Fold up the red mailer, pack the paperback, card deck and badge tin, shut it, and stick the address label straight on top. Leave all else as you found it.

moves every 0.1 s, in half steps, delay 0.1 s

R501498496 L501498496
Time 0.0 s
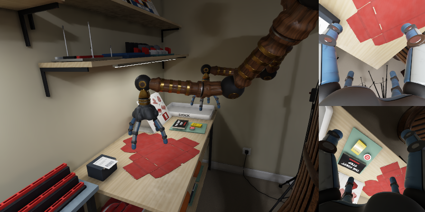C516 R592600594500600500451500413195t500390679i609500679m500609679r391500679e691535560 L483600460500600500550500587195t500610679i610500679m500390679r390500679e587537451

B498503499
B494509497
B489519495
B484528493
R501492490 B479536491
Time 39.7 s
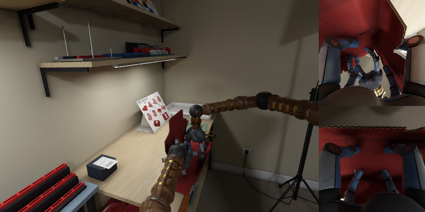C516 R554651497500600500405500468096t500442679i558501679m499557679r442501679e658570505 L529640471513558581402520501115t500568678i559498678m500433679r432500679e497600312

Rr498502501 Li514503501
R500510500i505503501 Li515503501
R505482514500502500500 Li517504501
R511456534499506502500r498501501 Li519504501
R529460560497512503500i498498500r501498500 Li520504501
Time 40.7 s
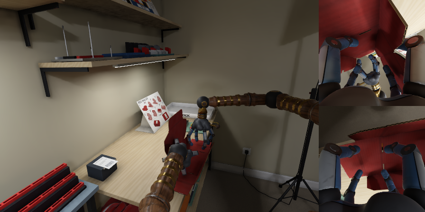C516 R570645525493600495401492489095t500443679i559501680m500558679r442500679e677569506 L529640471513558580402521501116t500569679i562499679m500433679r432500679e497598313

R532502586495518505500 Li526505499
R503502578495516505500 Lt500496499i527505499
R466502561495508505500e446506500 Li528505499
R439502541495502505500 Lt500496499i529505499
R429502518495500503500
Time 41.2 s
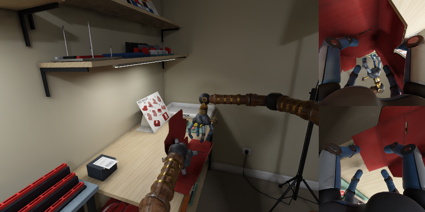C516 R567646544487599489401487501095t500443679i558501680m500557679r442500679e670572506 L529640471513558580402521501116t500568679i562500679m500433679r432500679e497598313

R437502495495500503500 Li530505498
R459502468495500505500 Li531505498
R485504448495500505500e509512498 Li532505498
R520502450496500505500e543508504 Li533506498
R549498458501498504500 Li534505498
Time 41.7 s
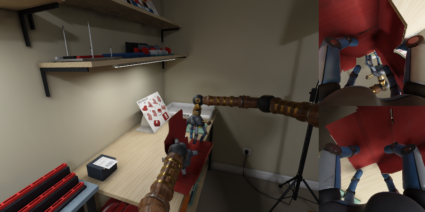C516 R560647536484597483401484502095t500443679i558501680m500558679r442500679e667575505 L529640471513558580402521501115t500568679i563500679m500433679r432500679e497598313

R552498461506492502500
R540496461511482499500 Li535505497
R518494464513474497500 Li536505497
R499494465516472496500e493482502 Lt500497500i536505497
R483492456514474494500i499499499m502499499e479474502 Li537505497
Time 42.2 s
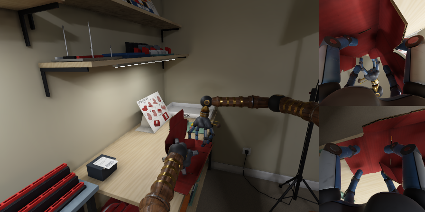C516 R568646527486599492403485483095t500443679i558501680m499557679r442500679e679573506 L529639471513558580402521501115t500567679i564500679m500433679r432500679e497598313

R473492447510476494500
R471492455507482496500 Li538505497
R483494479505488495500m502502500 Lt500498500
R511496526503494497500 Li539505496
R536498572e515498500
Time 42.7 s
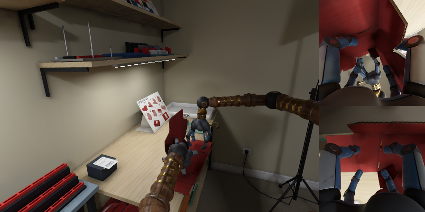C516 R565644521491600498406491468094t500443679i557500679m501557678r442500679e674570506 L529639471513558581402521501115t500567679i564500679m500433679r432500679e497599313

R549498592500500500500m500502501e523494500 Li540505496
R552498589m499501501e521500500 Li540505496
R560500575504500501500e534504499 Li541505496
R569498552m499499500e549502497
R576498509505502505500e581504491 Li542505496
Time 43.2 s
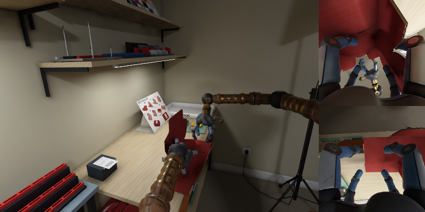C516 R581645543491600498406491467096t500443679i557500679m500558679r442500679e685569506 L529639471513558581402521501115t500568679i565500679m500433679r432500679e497599313

R577500468506502508500e599504486 Lt500498500
R557502445505500505500 Li543505495
R526502437503500503500
R490502437 Li543505495
R462502448501500498500 Li544505495
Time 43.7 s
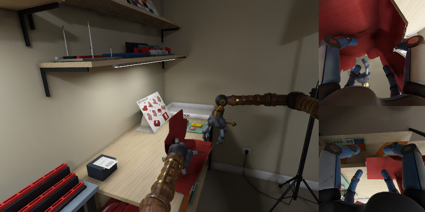C516 R593645532485599503406487468096t500443679i557500679m500558679r442500679e703571502 L529639471513557581402521501116t500568679i565500679m500433679r432500679e497599313

R443500480e442498513
R437500511e430496514
R433498523e428498511 Li545505495
R431498518i500501500
R430496497499500502500 Li545505494
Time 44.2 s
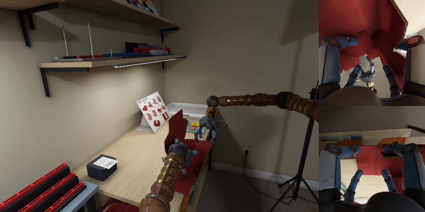C516 R575645531487599502406488467096t500443679i558499679m500558679r442500679e686570506 L529639471513558581402521501116t500568679i565500679m500433679r432500679e497599313

R433494473498500501500
R443496451496500499500e439500502
R453498437495500495500i500502501e446496500 Li545504494
R464502434495500495500e452498499 Lt500497499i546504494
R473506439497500495500i501502500m501502500
